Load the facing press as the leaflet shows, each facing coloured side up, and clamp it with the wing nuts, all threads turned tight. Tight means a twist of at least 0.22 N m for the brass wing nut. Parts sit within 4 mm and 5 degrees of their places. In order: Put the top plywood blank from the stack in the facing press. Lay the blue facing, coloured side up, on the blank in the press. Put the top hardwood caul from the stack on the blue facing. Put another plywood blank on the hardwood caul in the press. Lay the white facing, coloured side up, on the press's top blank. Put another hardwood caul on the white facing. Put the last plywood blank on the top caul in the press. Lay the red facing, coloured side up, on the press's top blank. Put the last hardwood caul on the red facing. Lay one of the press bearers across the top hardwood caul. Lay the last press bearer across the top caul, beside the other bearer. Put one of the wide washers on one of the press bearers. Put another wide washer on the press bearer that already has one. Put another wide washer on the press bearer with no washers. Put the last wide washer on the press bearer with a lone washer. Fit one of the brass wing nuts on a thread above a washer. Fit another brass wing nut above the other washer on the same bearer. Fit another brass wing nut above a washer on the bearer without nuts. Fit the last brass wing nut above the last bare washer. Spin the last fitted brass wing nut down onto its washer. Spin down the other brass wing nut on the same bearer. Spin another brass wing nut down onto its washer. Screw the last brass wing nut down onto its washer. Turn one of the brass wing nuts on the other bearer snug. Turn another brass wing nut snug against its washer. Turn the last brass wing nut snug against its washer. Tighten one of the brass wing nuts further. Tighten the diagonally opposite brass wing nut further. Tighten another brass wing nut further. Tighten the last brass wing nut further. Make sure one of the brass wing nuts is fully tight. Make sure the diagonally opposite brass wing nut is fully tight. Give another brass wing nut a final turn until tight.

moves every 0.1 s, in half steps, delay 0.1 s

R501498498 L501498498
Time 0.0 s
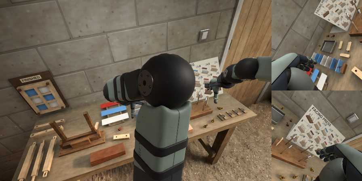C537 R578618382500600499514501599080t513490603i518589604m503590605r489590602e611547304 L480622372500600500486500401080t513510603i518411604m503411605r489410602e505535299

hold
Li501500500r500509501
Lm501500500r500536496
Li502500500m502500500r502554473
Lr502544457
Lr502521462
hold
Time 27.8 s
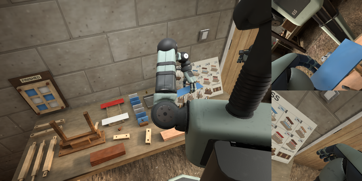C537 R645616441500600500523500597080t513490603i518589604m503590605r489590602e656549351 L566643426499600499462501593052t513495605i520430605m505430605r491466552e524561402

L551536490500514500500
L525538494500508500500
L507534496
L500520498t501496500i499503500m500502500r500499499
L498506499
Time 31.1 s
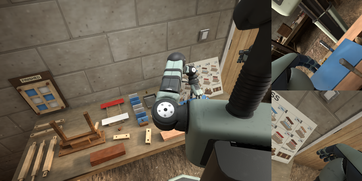C537 R645616441500600500523500597080t513490603i518589604m503590605r489590602e656549351 L576668425500600496470504595052t512495604i520431605m505430606r491465551e537582408

hold
hold
hold
L500512498
L500530500
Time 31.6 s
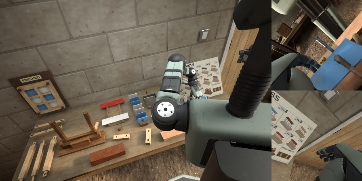C537 R645616441500600500523500597080t513490603i518589604m503590605r489590602e656549351 L576670425500600496470504595052t512495604i520431605m505430606r491465551e537583408

L500550500
L498558500
L498552499
L499536496500500500500
L499516496
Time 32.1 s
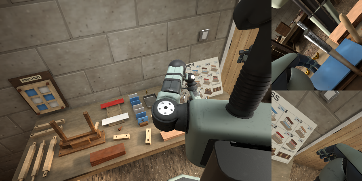C537 R645616441500600500523500597080t513490603i518589604m503590605r489590602e656549351 L576682425500600496470504595052t512495604i520431605m505430606r491465551e539593409

Lt501496501
hold
L497500497
Lt501497500i500502500
L497498497t500499500i500501500m500501500
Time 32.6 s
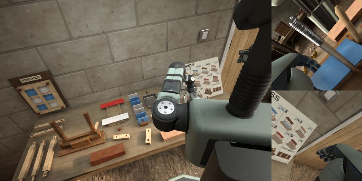C537 R645616441500600500523500597080t513490603i518589604m503590605r489590602e656549351 L576685425500600496470504595052t513495605i520431605m505430606r491465551e539595409

Lt500501500i500499500m500499500
hold
L498494499t500501500i500499500m500498500
L498480499t500501500i500498500
L497460497t500503500i500496500m500496500
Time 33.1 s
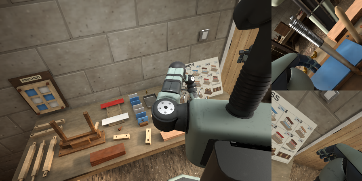C537 R645616441500600500523500597080t513490603i518589604m503590605r489590602e656549351 L576684425500600496470504595055t513497605i520430605m505429606r491465551e539595409

L497434497t500503500i500493500m500494500r500501502
L499410496r500501503
L497396497r500501504
L496394501t500499500
L495408520500494500500
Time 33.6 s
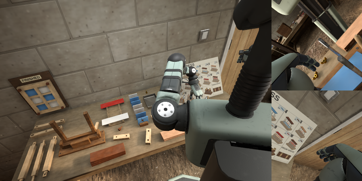C537 R645616441500600500523500597080t513490603i518589604m503590605r489590602e656549351 L576666425500600496470504595064t512500605i520423605m505423606r491466553e536581408

L493424541500486500500r500500501
L482438552500466500500
L468448553500444498500
L450462541500428498500
L437476528500420500500
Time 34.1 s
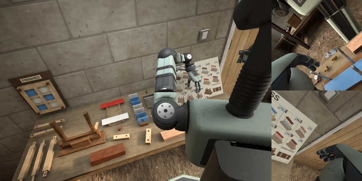C537 R645616441500600500523500597080t513490603i518589604m503590605r489590602e656549351 L573646436501600496448504585063t513499605i520422605m505423606r491466555e524574408

L433492512500416500500e434432467
L433504504502414500500
L436512499502412500500
L439516496500410500500
L444520491500410500500
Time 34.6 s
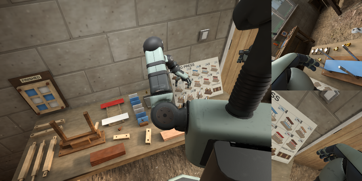C537 R645616441500600500523500597080t513490603i518589604m503590605r489590602e656549351 L556645440503600498403504525063t512499605i520422605m505423606r491466555e508556398

L448520488500408500500
L450520487500408500500
L451520485500408500500
L453518485500406500500
L453516485500406502500
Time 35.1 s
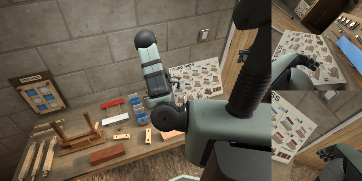C537 R645616441500600500523500597080t513490603i518589604m503590605r489590602e656549351 L542650437504600500417503444063t512499605i520422605m505423606r491466555e500546388

L453516483500406502500
L454514480500406500500
L456512480500406500500
L458510479500408500500
L457510477498406500500e623516483
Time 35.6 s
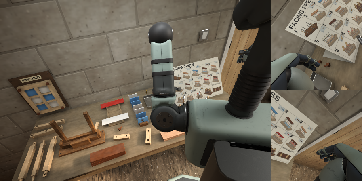C537 R645616441500600500523500597080t513490603i518589604m503590605r489590602e656550351 L529654432501600502488502401063t513499605i520422605m505423606r491466555e518541382

L455510476498404500500e584520492
L453510474500404500500e541520509
L453508474502404500500e513520520
L455506474500404500500e496518528
L456506472500404498500
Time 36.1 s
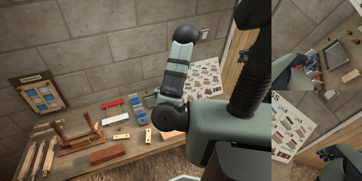C537 R645616441500600500523500597080t513490603i518589604m503590605r489590602e656550351 L518657426499600502567502426063t512499605i520422605m505423606r491466555e536545381

L456506470500404498500
L455504468500404500500
L455504468500406500500
L455504466500408498500e462514530
L454504464500408498500
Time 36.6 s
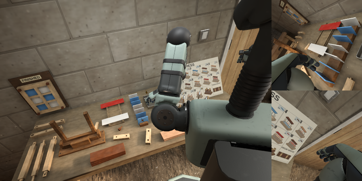C537 R645616441500600500523500597080t513490603i518589604m503590605r489590602e656550351 L507658418499600501600501504063t512499605i520422605m505423606r491466555e531548388

L454502464500408498500
L454502462500408498500
L451500458500410498500
L448500457500412498500
L448500455500414498500
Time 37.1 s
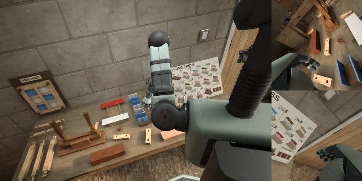C537 R645616441500600500523500597080t513490603i518589604m503590605r489590602e656549351 L494659408500600500563500578063t512499605i520422605m505423606r491466555e511550394

L447498451500416500500
L444498448500418500500
L441496442500424500500
L438496439500434500500
L436496433500456500500
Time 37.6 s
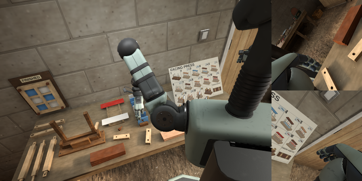C537 R645616441500600500523500597080t513490603i518589604m503590605r489590602e656549351 L480659395500600500492500600063t513499605i520422605m505423606r491466555e480552385

L433496428500478500500
L425496421e494482466
L416498415500500500500e522476490
L411502412e535484516
L409508411e526502533
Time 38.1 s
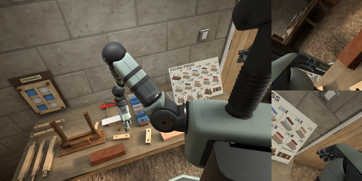C537 R645616441500600500523500597080t513490603i518589604m503590605r489590602e656550351 L460658375501600500470500596063t512499605i520422605m505423606r491466555e472549373

L406520416e494524528
L406532424e460542514
L422550443e444554505
L442562465e446558505
L469556483e458552506
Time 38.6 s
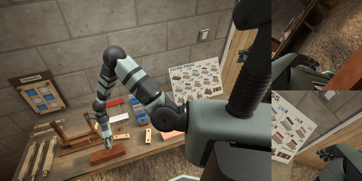C537 R645616441500600500523500597080t513490603i518589604m503590605r489590602e656550351 L437665355501600500471500596063t513499605i520422605m505423606r491466555e468556377

L490542494e475536506
L501522498e488518503
Le496506501
hold
L501500498
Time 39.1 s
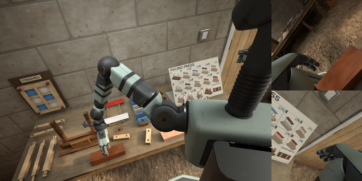C537 R645616441500600500523500597080t513490603i518589604m503590605r489590602e656550351 L433675353500600500471500596063t512499605i520422605m505423606r491466555e461565378

hold
L501512496
L501526494
L501538494
L501544498502500500500
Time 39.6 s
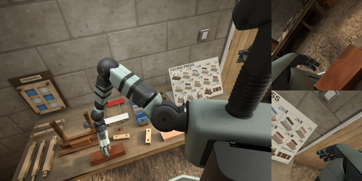C537 R645616441500600500523500597080t513490603i518589604m503590605r489590602e656550351 L433678352500600500471501596063t512499605i520422605m505423606r491466555e460567378

L501538498
L502528500
L501514498
hold
hold
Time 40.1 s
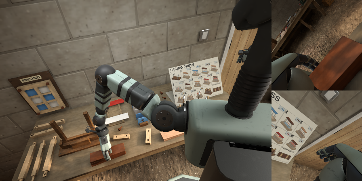C537 R644616441500600500523500597080t513490603i518589604m503590605r489590602e656550351 L433687352501600500471500596063t512499605i520422605m505423606r491466555e456574378

hold
hold
hold
L502498500
L504498499
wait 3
Li500502500m500503500
Lt500498500i500504500m500504500
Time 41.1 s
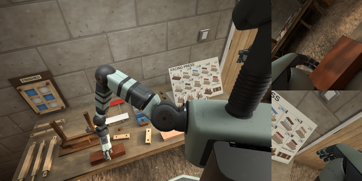C537 R645616441500600500523500597080t513490603i518589604m503590605r489590602e656550351 L433687352501600500471500596063t512499605i520422605m505423606r491466555e456574378

Li500504500m500505500
Li500504500m500505500
Lt500498500i500504500m500505500
Li500504500m500505500
Lt500498500i500505500m500505500
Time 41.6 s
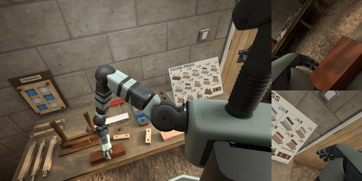C537 R645616441500600500523500597080t513490603i518589604m503590605r489590602e656550351 L433687352501600500471500596055t513496605i520429605m505430606r491466555e456574378

Lt500503500i500505500m500500499
Li500505500
Lt500497500i500501500m500503499
Lt500488500i500504499m500507499r500500498
Lt501480499i499508499m500510498
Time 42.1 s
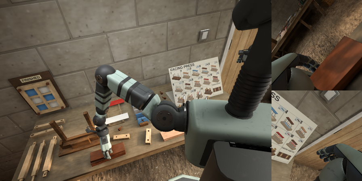C537 R645616441500600500523500597080t513490603i518589604m503590605r489590602e656550351 L433687352501600500471500596053t513498605i520433606m505432605r491466555e456574378

Lt501480499i499510499m500510498r500500497
Li499511499m500511498
Lt501480498r500500498
Lr500500498
Lr500500498
L501490498
L501472498r500499498
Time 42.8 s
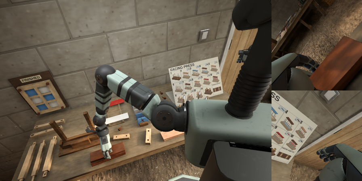C537 R645616441500600500523500597080t513490603i518589604m503590605r489590602e656550351 L433687352501600500471500596050t513496605i520434605m505434605r491466550e456574378

L513450503
L531428511
L551414523r500499498
L569412539
L583420552
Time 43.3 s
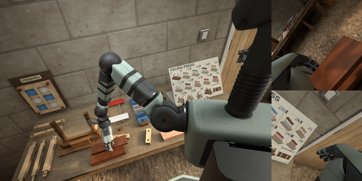C537 R645616441500600500523500597080t513490603i518589604m503590605r489590602e656550351 L440670356500600500471500596050t513496605i520434605m505434605r491465548e464561378

L587432563
L589448571498500500500
L593460578
L592470583
L591478587
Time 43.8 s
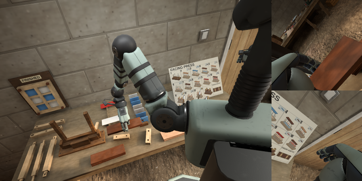C537 R645616441500600500523500597080t513490603i518589604m503590605r489590602e656550351 L464656376500600500471500596050t513496605i520434605m505434605r491464547e481546377

L586486584500502500500
L578490576500506500500
L567492566502520500500
L562494559502542500500
L560494551502564500500
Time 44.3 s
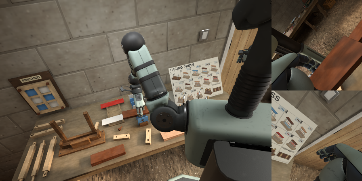C537 R645616441500600500523500597080t513490603i518589604m503590605r489590602e656549351 L484653397499600500482500598050t513496605i520434605m505434605r491464547e489546383

L561494547500578500500
L557492542500586500500
L552492537502590500500e635504498
L547492534502592500500
L542492531500594500500
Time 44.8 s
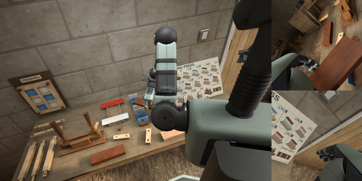C537 R645616441500600500523500597080t513490603i518589604m503590605r489590602e656549351 L499652410500600501554500584050t513496605i520434605m505434605r491464547e520546389

L542494529500594500500e586502465
L542494529500594500500e542494471
L540492527502596500500e509486477
L537490526502596500500e491484482
L537490524500596500500e488484482
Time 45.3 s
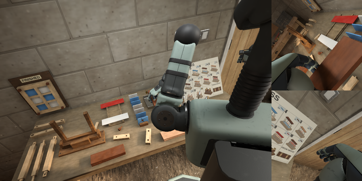C537 R645616441500600500523500597080t513490603i518589604m503590605r489590602e656549351 L511651418501600500599499512050t513496605i520434605m505434605r491464547e538545381

L539490524500596500500e485484481
L541492523500598500500t500479498i499509498e476484487
L540490521500598500500e470484489
L540490519500598500500e462482489
L539490517500598500500
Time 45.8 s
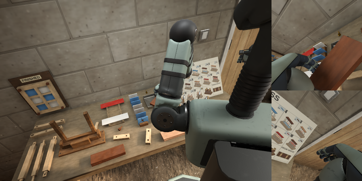C537 R645616441500600500523500597080t513490603i518589604m503590605r489590602e656549351 L522648425500600499572499430050t512496605i520434605m505434605r491464547e532539376

L541490517500598500500
L541488517500598500500
L541488517500600500500
L541488515500600500500
L541486515502600500500
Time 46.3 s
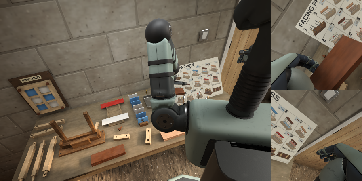C537 R645616441500600500523500597080t513490603i518589604m503590605r489590602e656550351 L533646430500600499490499400050t512496605i520434605m505434605r491464547e511537376

L542484512502600501500
L544484512502600501500
L547486509500600502500
L547486509500598502500
L547486509502598500500
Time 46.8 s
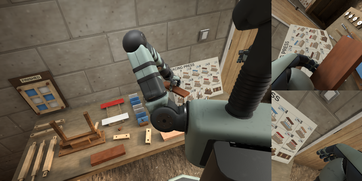C537 R645616441500600500523500597080t513490603i518589604m503590605r489590602e656550351 L545643434499600500416499446050t512496605i520434605m505434605r491464547e490544381

L549486507502598500500
L550486504500596502500
L554488503500596502500
L558490500500594502500
L561494496500592502500
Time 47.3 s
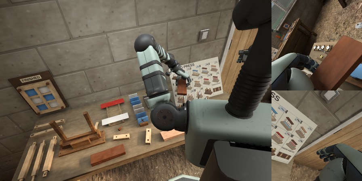C537 R645616441500600500523500597080t513490603i518589604m503590605r489590602e656549351 L558640437500600502405499531050t512496605i520434605m505434605r491464547e500552394

L561496489500590502500
L559504480500586500500
L553516465500580500500
L540526453500566502500
L522532454500546502500
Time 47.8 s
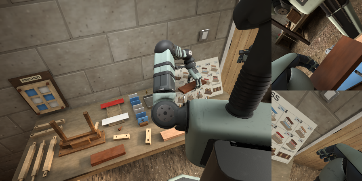C537 R645616441500600500523500597080t513490603i518589604m503590605r489590602e656549351 L574642432501600502455499589050t512496605i520434605m505434605r491464547e521564403

L508534463500526500500
L499536480
L496530493
hold
L498502499500500500500
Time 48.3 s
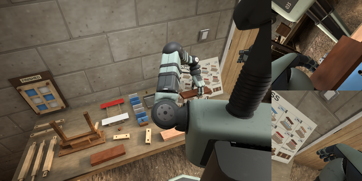C537 R645616441500600500523500597080t513490603i518589604m503590605r489590602e656549351 L576651426501600502471499596050t512496605i520434605m505434605r491464547e531567403

hold
hold
hold
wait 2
L495498497
hold
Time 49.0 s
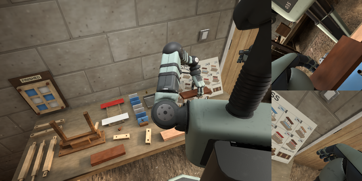C537 R645616441500600500523500597080t513490603i518589604m503590605r489590602e656549351 L576651426501600501471499596050t512496605i520434605m505434605r491464547e531567403

hold
hold
L499506494499500494500
L500512492496502491500
L499510494
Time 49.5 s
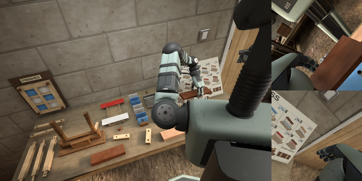C537 R645616441500600500523500597080t513490603i518589604m503590605r489590602e656549351 L576652425503600501471500596050t512496605i520434605m505434605r491464547e530567403

Lt501480499m499511497
L497504497
L497508497
L499512496
L500512498
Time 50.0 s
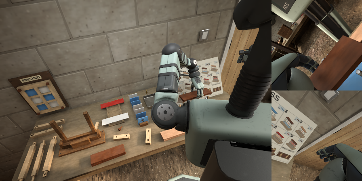C537 R645616441500600500523500597080t513490603i518589604m503590605r489590602e656549351 L576654425505600500471502596050t512496605i520434605m504434605r491464547e530569405

L498512499
L498512499
L498508499
hold
hold
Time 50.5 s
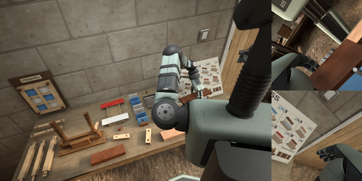C537 R645616441500600500523500597080t513490603i518589604m503590605r489590602e656549351 L576657425505600500472502596050t512496605i520434605m504434605r491464547e531570405

L498488499
L498476499
L498470499
L497472497
L497482497
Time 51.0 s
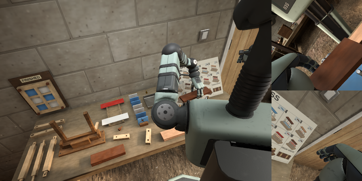C537 R645616441500600500523500597080t513490603i518589604m503590605r489590602e656549351 L576653425505600500471502596050t513497605i519434605m504434605r491464547e530568404

hold
hold
hold
hold
L501502496497500505500
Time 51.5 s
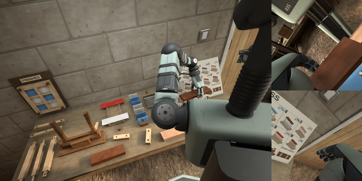C537 R645616441500600500523500597080t513490603i518589604m503590605r489590602e656549351 L576651425505600500471502596050t513497605i519434605m504434605r491464547e529567404

L501506496496502509500t499479499i500508500
L501506496498502507500
hold
L500504498
L498508499
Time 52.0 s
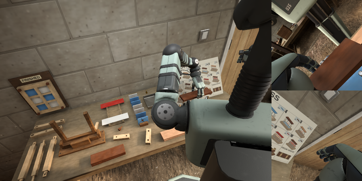C537 R645616441500600500523500597080t513490603i518589604m503590605r489590602e656549351 L577653425500600497472503596050t511496605i520434606m504434605r491464547e531569405

L498512499
L498512499
L498512499t502479499
L498512499
hold
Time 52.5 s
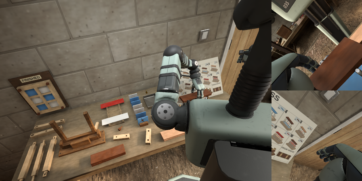C537 R645616441500600500523500597080t513490603i518589604m503590605r489590602e656549351 L577656425500600497472503596050t512496605i520434606m504434605r491464547e532571405

L497502497
hold
hold
L500508498499500502500
L499522496495498505500
L499538496
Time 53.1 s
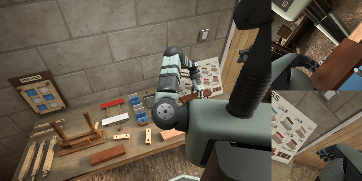C537 R645616441500600500523500597080t513490603i518589604m503590605r489590602e656549351 L577658425500600497472503596050t512496605i520434606m504434605r491464547e532573406

L498550499
L498562499
L500570498
L500566498
L500554498
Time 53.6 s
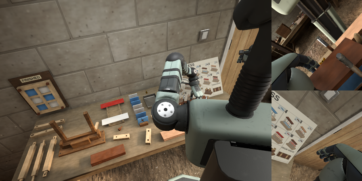C537 R645616441500600500523500597080t513490603i518589604m503590605r489590602e656549351 L576672424498600495471504596050t512496605i520434606m504434605r491464547e536583408

L498538499
L498524499
L498510499
hold
hold
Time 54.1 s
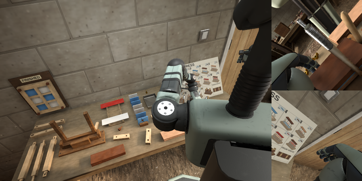C537 R645616441500600500523500597080t513490603i518589604m503590605r489590602e656549351 L577682424498600495471504596050t512496605i520434606m504434605r491464547e538591409

Lt500484499i500507499m500508498
Lt500495500i500502500m500503499
Lt500501500i500499500m500499500
L498494499
L498478499i500499500m500499500
L497458497t500501500i500499500m500499500
